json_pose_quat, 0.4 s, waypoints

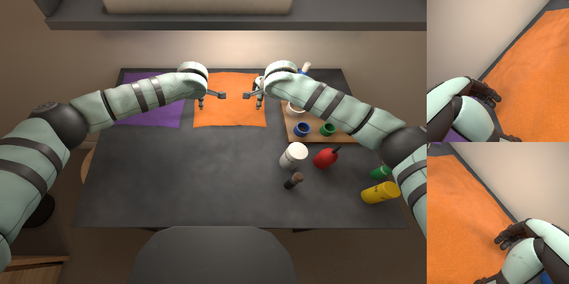R 610 -151 36, -1 0 -100, 100 1 -1, 58, tips 13 4 104, 18 75 105, 3 74 105. L 610 41 36, 0 0 -100, -100 -2 0, 58, tips 13 -4 104, 18 -75 105, 3 -74 105. Base. Head 0 52. Camera 158 -1 564, 47 0 -88, 0 -100 0
{"right": {"position": [0.610, -0.151, 0.036], "rotation": [0.003, -0.702, -0.712, 0.003], "gripper": 0.058, "thumb": [0.013, 0.004, 0.104], "index": [0.018, 0.075, 0.105], "middle": [0.003, 0.074, 0.105]}, "left": {"position": [0.610, 0.041, 0.036], "rotation": [0.001, 0.713, -0.701, -0.001], "gripper": 0.058, "thumb": [0.013, -0.004, 0.104], "index": [0.018, -0.075, 0.105], "middle": [0.003, -0.074, 0.105]}, "base": [0.000, 0.000, 0.000], "head": [0.000, 0.902]}

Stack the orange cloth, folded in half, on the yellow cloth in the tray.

{"right": {"position": [0.626, -0.152, 0.029], "rotation": [0.001, -0.702, -0.712, 0.002], "thumb": [0.013, 0.003, 0.104], "middle": [0.003, 0.075, 0.105]}, "left": {"position": [0.624, 0.041, 0.029], "rotation": [0.000, 0.713, -0.701, 0.002], "middle": [0.003, -0.075, 0.105]}}
